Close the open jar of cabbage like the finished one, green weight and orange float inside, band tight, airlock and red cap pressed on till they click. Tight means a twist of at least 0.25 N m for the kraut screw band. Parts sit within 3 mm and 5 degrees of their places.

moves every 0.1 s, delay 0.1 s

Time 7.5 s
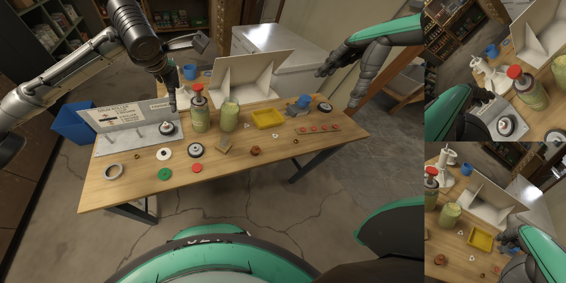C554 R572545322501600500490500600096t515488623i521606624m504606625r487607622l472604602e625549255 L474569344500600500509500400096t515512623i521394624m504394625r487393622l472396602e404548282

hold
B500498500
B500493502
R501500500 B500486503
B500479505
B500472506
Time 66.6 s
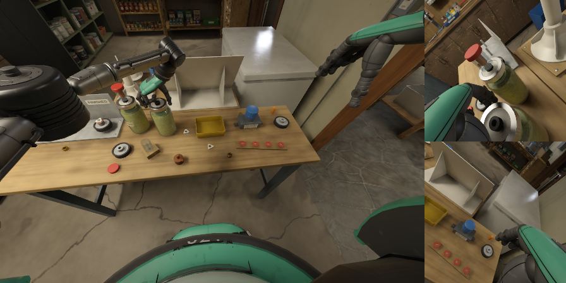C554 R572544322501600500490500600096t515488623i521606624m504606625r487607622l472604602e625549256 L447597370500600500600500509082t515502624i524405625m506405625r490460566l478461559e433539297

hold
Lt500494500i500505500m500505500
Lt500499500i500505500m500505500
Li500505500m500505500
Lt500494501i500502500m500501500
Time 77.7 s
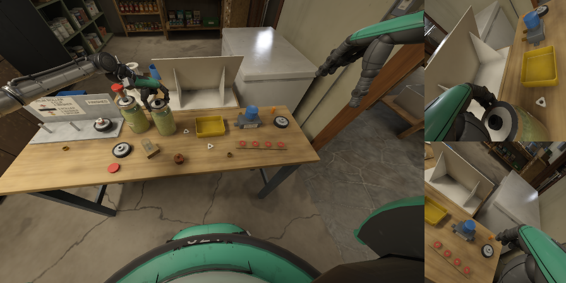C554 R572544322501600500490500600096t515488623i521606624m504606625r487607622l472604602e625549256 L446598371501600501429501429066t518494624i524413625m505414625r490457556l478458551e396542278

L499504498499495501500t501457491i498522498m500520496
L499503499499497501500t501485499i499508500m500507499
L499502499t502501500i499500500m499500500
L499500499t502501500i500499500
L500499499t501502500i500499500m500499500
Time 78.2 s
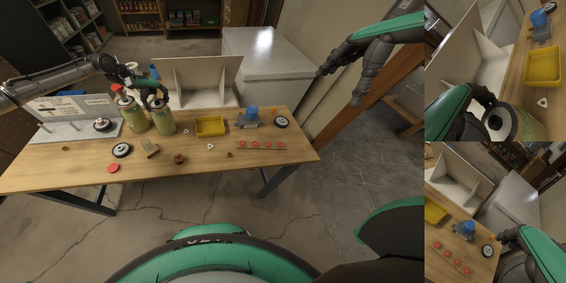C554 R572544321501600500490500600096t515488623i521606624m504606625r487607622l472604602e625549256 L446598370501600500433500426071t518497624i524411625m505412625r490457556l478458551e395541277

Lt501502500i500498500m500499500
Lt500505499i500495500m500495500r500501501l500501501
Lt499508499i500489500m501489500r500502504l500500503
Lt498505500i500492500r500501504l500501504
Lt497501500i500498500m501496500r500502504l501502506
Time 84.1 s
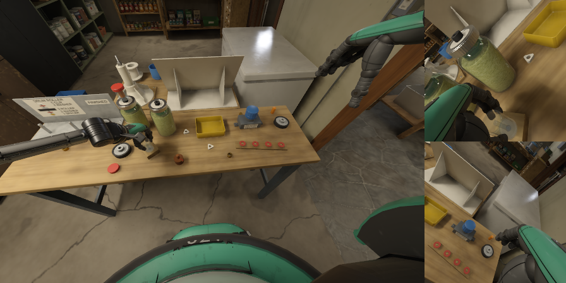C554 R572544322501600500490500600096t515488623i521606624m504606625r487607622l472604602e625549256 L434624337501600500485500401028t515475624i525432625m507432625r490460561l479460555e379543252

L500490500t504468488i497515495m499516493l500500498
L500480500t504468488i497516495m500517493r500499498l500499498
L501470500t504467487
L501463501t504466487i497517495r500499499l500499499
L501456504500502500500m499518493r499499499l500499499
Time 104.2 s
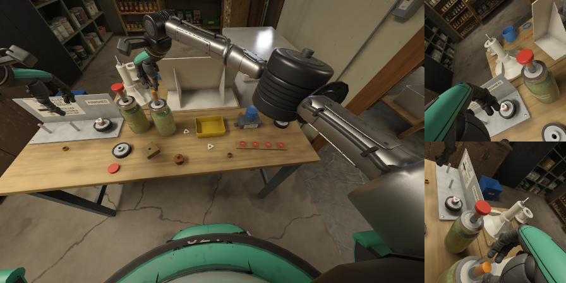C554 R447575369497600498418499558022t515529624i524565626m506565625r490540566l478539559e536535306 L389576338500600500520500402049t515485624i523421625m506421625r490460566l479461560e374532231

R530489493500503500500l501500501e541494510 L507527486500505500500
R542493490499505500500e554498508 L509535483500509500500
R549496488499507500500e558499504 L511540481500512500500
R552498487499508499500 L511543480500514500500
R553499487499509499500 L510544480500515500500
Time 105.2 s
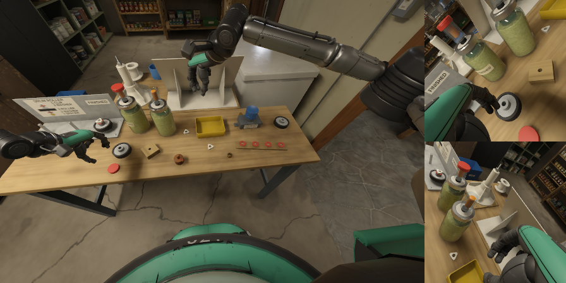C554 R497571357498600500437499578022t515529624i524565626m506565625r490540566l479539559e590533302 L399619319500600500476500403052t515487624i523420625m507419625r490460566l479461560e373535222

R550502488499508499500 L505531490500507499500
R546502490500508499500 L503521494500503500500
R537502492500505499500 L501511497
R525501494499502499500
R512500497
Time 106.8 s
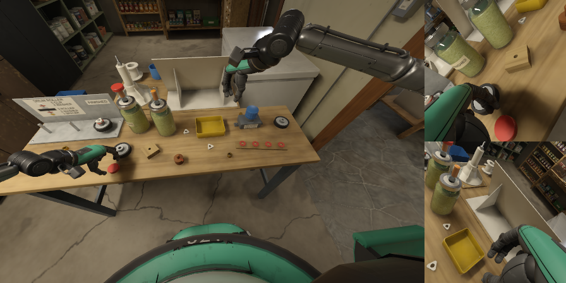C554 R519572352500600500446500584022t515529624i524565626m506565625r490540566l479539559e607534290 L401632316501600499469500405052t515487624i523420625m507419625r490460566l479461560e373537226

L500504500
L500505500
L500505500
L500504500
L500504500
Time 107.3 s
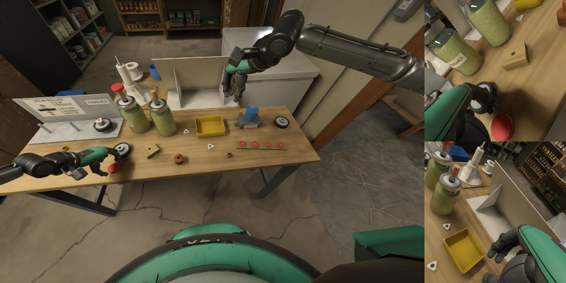C554 R519572352500600500446500584022t515529624i524565626m506565625r490540566l479539559e607534290 L401634316501600499468500405052t515487624i523420625m507419625r490460566l479461560e374538227

L500505499
L500500500
L500499499
Lm499500500
hold
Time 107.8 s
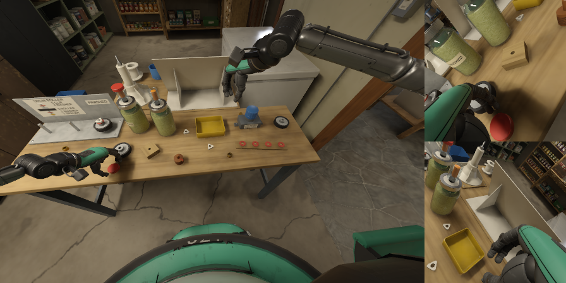C554 R519572352500600500446500584022t515529624i524565626m506565625r490540566l479539559e607534290 L401635316501600500469500405053t515487624i523420625m507419625r490460566l479461560e374538227

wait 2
Lt500498500i500501500m500501500
Lt500495500i500505500m501505500
Lt500495500
Lt500495500i500505500m500505500
Lt500496500i500505500m500505500
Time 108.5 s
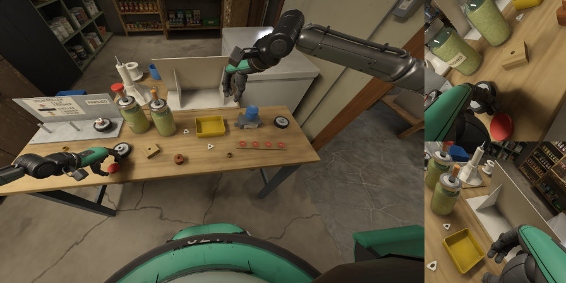C554 R519572352500600500446500584022t515529624i524565626m506565625r490540566l479539559e607534290 L401635316501600499469500405044t515483624i523424625m507424625r490460566l479461560e374538227

Lt500496500i500505500m500505500
Lt500497500i500505500m500505500
Lt500496500i500505500m500505500
Lt500501500i500505500m499500500
Lt500494499i500502499m500502499
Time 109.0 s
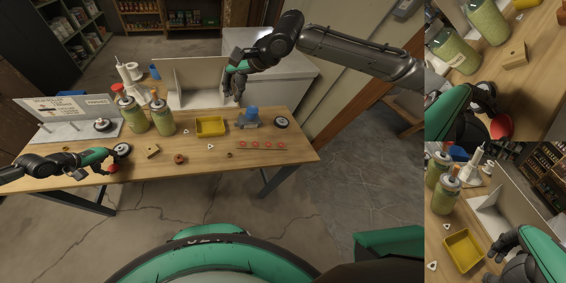C554 R519572352500600500446500584022t515529624i524565626m506565625r490540566l479539559e607534290 L401634316501600500469500405035t515480624i523430626m506430626r490460566l479461560e374538227

Lt501492499m500502499r500499498l500499498
Lt501490499i500502499m500504499r500500497
Lt501493499i500503500l501500497
Li500504500m500504499r500500497l501500498
Lt500495499m500504499
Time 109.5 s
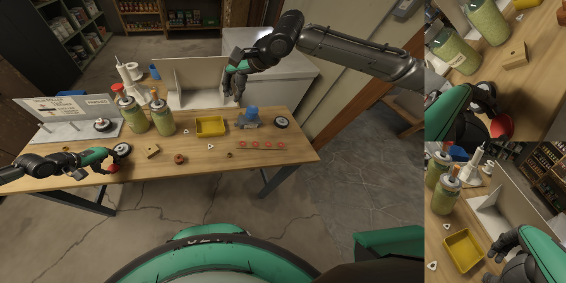C554 R519572352500600500446500584022t515529624i524565626m506565625r490540566l479539559e607534290 L401634316501600500469500405028t515475624i524432625m506431625r490460563l479461557e373538227

Lt500495499i499503499m500504499
Lt500498500i499500500m500502500r500499500
Lt500505500i500493500m500495500r500500502l500500502
Lt500511500i500487500m500489500l500501502
Lt500513500i501487500m500487500r500500502l500501503
Lt499513500r500500502l500500502
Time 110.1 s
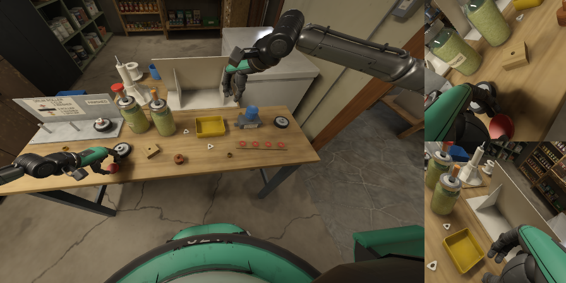C554 R519572352500600500446500584022t515529624i524565626m506565625r490540566l479539559e607534290 L401634316501600499469500405046t516483624i524422625m506422625r490460564l479461558e373538227

Lt499509500r500500502
hold
Lt500500501
Lt500497500
Lt500497500
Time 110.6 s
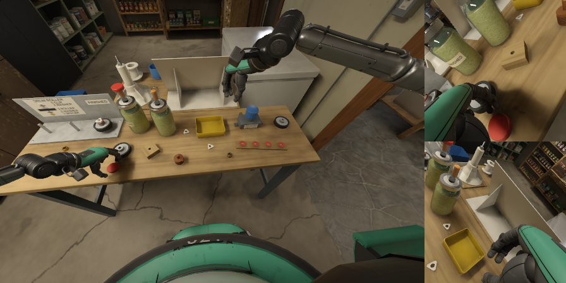C554 R519572352500600500446500584022t515529624i524565626m506565625r490540566l479539559e607534290 L401635316501600499469500405057t515490624i524419625m506418625r490460566l479461560e374538227

hold
Lt500499500
hold
L499501500
L498503501
L500500500
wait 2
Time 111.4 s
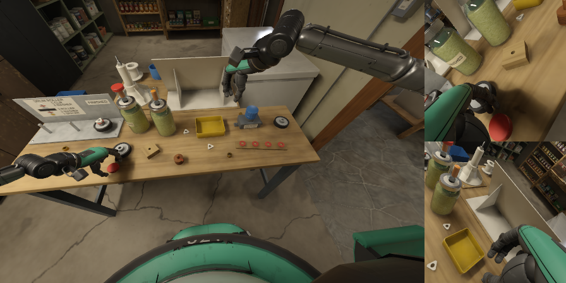C554 R519572352500600500446500584022t515529624i524565626m506565625r490540566l479539559e607534290 L401635316501600500468500405055t515488624i524419625m506418625r490460566l479461560e373538227

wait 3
Lt500499500i500501500
L499499500t500495500i500505500m500505500
hold
Lt500495500i500505500
L500500500t500496500i500505500m500505500
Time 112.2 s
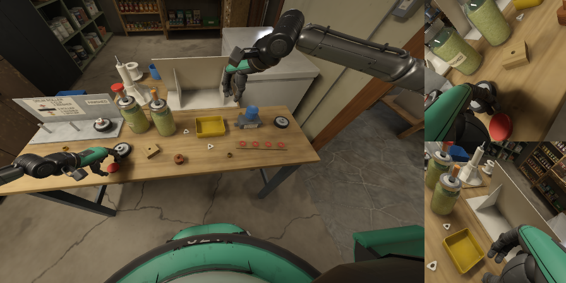C554 R519572352500600500446500584022t515529624i524565626m506565625r490540566l479539559e607534290 L401634316501600500469500405045t515484624i524424625m506423625r490460566l479461560e374538227

Lt500496500i500505500
Lt500497500i500504500m500504500
Lt500496500i500504500m500504500
Li500504500m500504500
Lt500496500i500504500m500504500
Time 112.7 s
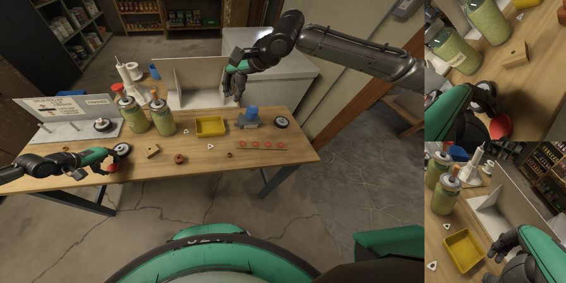C554 R519572352500600500446500584022t515529624i524565626m506565625r490540566l479539559e607534290 L401635316501600500469500405035t515479624i524430625m506429625r490460566l479461560e374538227

Lt500501500i500505500m500499500
Lt500495499i499501499m500502499
Lt501492499i499501499m500503499r500500498l500500498
Lt501490498i499502499m500504499r500500497
Lt501493499l500500497
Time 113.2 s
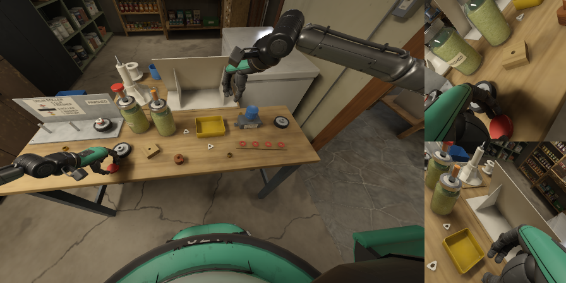C554 R519572352500600500446500584022t515529624i524565626m506565625r490540566l479539559e607534290 L401634316501600500469500405032t515477624i524432625m506429625r490460564l478461558e374538227

Lt500494499r500500497
Lr500499498l501499498
Li500502500
Lt500498500i500500501m500502500
Lt500505501i500493501m500496501r500500502l500500502
Lt500511501i500487501m500490501
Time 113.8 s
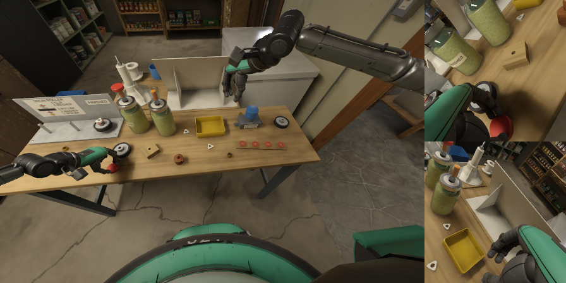C554 R519572352500600500446500584022t515529624i524565626m506565625r490540566l479539559e607534290 L401634317501600499469500405029t515475624i523432625m506430625r491459562l479460556e373538227

Lt500513501i500486500m500488500
Lt499513500r499500502l500500502
Lt499509500
Lt499506500r500500502
Lt500501500l500501501
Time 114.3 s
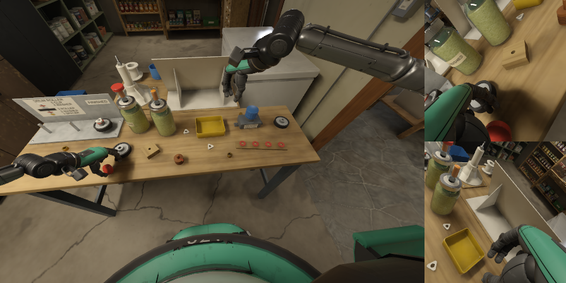C554 R519572352500600500446500584022t515529624i524565626m506565625r490540566l479539559e607534290 L401635316501600499469500405058t515491625i523419625m506418625r490459565l479460559e374538227

L500500500500505500500t500498500r500501501
L500500500500514500500t501497500
L500500500500519500500t500497500
L499500501500520500500
L499500501500521500500t500499500
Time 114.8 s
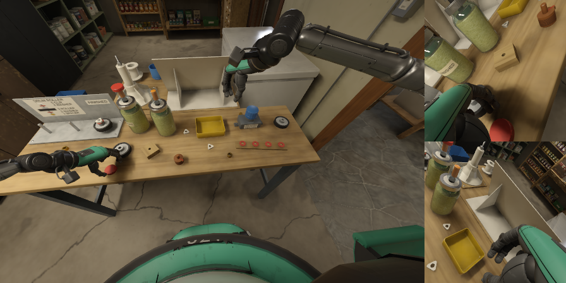C554 R519572352500600500446500584022t515529624i524565626m506565625r490540566l479539559e607534290 L400635316500600499447499415055t515488624i523419625m506418625r490460566l478461560e374539229

L500499501500521500500
L500499500500521500500
L499499500501520500500
L500500500501515499500
L500500500500507500500
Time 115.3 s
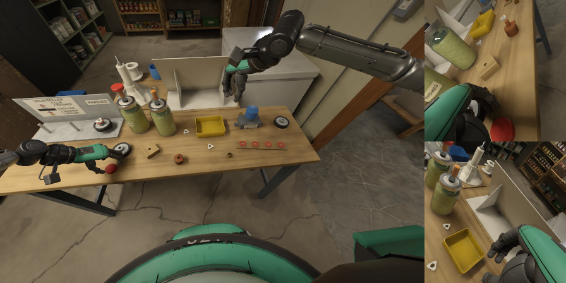C554 R519572352500600500446500584022t515529624i524565626m506565625r490540566l479539559e607534290 L400635317501600500420500440055t515488624i523419625m506418625r490460566l478461560e374541234

hold
hold
hold
L499500499
L497502499
L495503498
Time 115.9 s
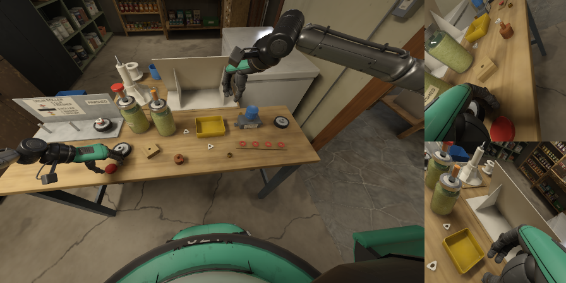C554 R519572352500600500446500584022t515529624i524565626m506565625r490540566l479539559e607534290 L399635316500600500420500441055t515488624i523419625m506418625r490460566l478461560e374541235

L496503498
L498503499
L500503500
L500503500
L500500500
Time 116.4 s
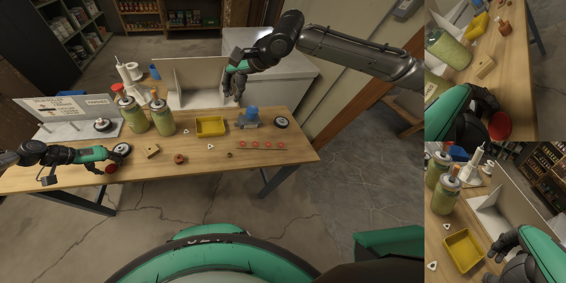C554 R519572352500600500446500584022t515529624i524565626m506565625r490540566l479539559e607534290 L398637316500600500419500441055t515488624i523419625m506418625r490460566l478461560e374542235

hold
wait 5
Lt500495500i500505500m500505500
hold
L500500499i500505500m500505500
Lt500496500i500505500m500505500
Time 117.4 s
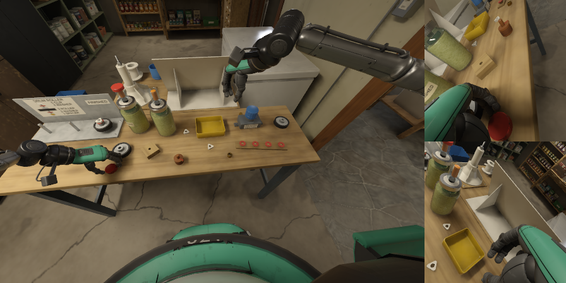C554 R519572352500600500446500584022t515529624i524565626m506565625r490540566l479539559e607534290 L398636316500600500420500441048t515485625i523422625m506422625r490460566l478461560e375542235

Lt500496500i500505500m500505500
L500500500t500496500i500505500m500505500
Lt500495500i500505500m500505500
Lt500500499i500505500m500499500
Lt500498500i500501500m500501500
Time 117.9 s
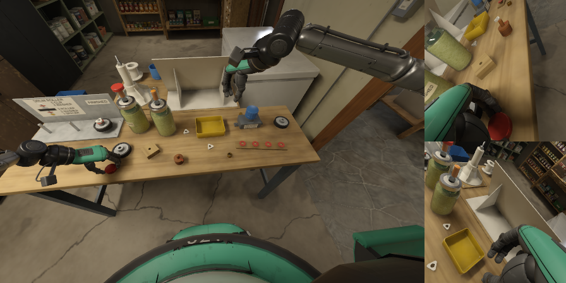C554 R519572352500600500446500584022t515529624i524565626m506565625r490540566l479539559e607534290 L398636316500600500420500441039t515482625i524428626m506428626r490460566l478461560e374541235

Lt501490498i500503499m500504498r500500499l501500499
Lt502481497i499507498m500508498r500500497l501500497
Lt502478495i499509498m500510497
Li499510498r500500497l501500497
Li499511498m499511497r500500497l501499497
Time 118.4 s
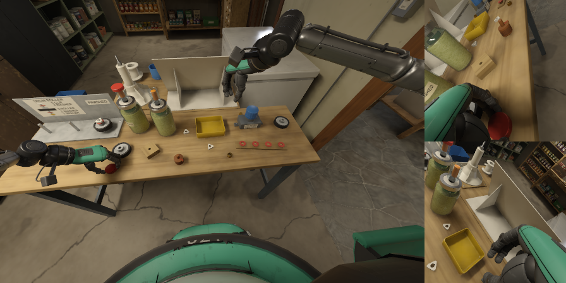C554 R519572352500600500446500584022t515529624i524565626m506565625r490540566l479539559e607534290 L398636316500600500420500441037t515480624i524429625m507428625r490460563l479461557e375542235

hold
Lr500500497l500500498
Lm500510497r500499497l500500498
L500494500
L500484500
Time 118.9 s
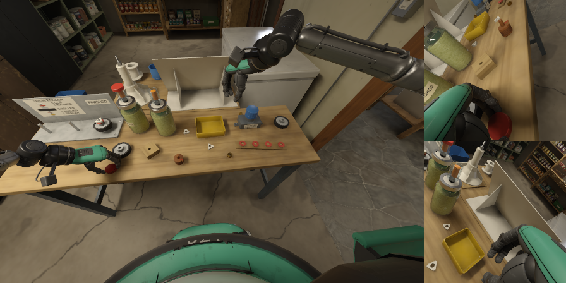C554 R519572352500600500446500584022t515529624i524565626m506565625r490540566l479539559e607534290 L398636316500600500420500441036t515480624i524429626m506428625r490459558l479460553e374541234

L504473504500499500500r500499498l500499498
L508464508501496499500
L512458514501493499500
L516456517501491499500r499499499l500499499
L519457521502490499500
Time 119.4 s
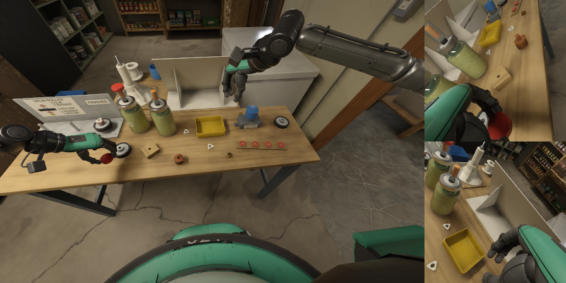C554 R519572352500600500446500584022t515529624i524565626m506565625r490540566l479539559e607534290 L402619321501600501424501435036t515480624i524429626m506428625r490459556l478459551e374538231

L520459523502490499500
L522461524502490498500
L523462525502490498500
L524463526502490498500
L525464527502489499500
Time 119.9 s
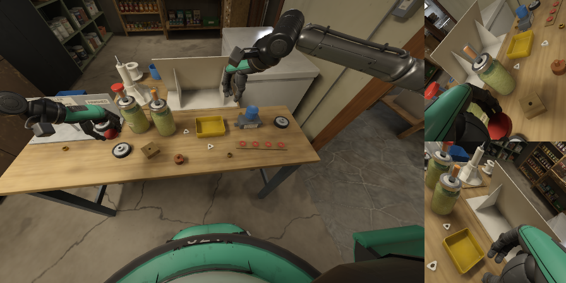C554 R519572352500600500446500584022t515529624i524565626m506565625r490540566l479539559e607534290 L416595335503600506439506421036t515480624i524429626m506428625r490458556l478458551e374536235

L526465527502489499500e504495524
L527466528502490498500
L527467529502490498500
L528470530502489499500
L529472532502489499500
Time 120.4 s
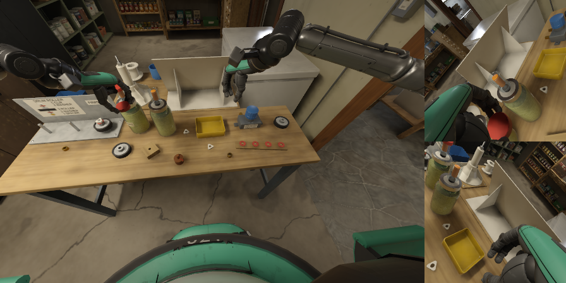C554 R519572352500600500446500584022t515529624i524565626m506565625r490540566l479539559e607534290 L430577351504599509456510411036t515480624i524429626m506428625r490458556l478458551e378533250

L530474533502490499500
L530481533502490499500t500480496i498511497r500499500
L530492531502490499500e520494534
L523505524502493499500
L512515514501496499500
